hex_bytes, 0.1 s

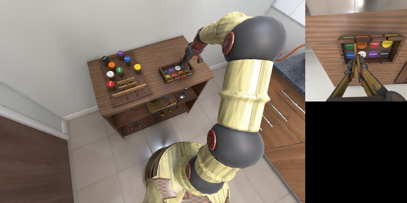R 227 682 679, -12 95 30, -93 0 -37, 5. Camera 1536, 0 88 47, 100 0 0

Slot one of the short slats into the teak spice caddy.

80D7FE816800800800FFB
